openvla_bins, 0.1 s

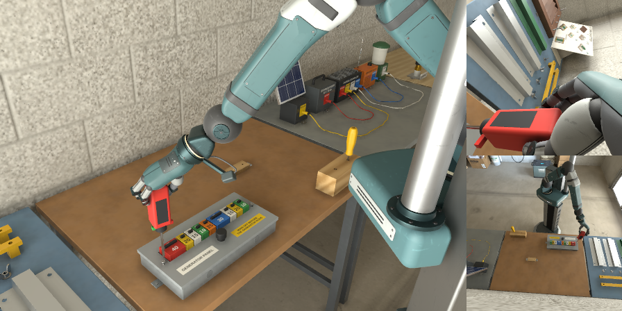R -166 88 892, -26 53 80, -87 23 -44, 36, tips 14 22 124, 21 72 125, 4 73 125. Base. Camera 1588, 2 -86 -50

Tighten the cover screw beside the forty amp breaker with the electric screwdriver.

128 129 128 127 128 129 56 128 128 128 128 128 128 128 128 128 128 128 128
